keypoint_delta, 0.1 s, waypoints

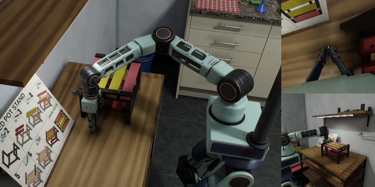R -163 1032 1004, 0 100 -1, 17 1 98, 16. Base. Camera 1064, 3 64 77, 100 -5 0

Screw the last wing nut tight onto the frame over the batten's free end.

R500472500501500508499500492 B500500500
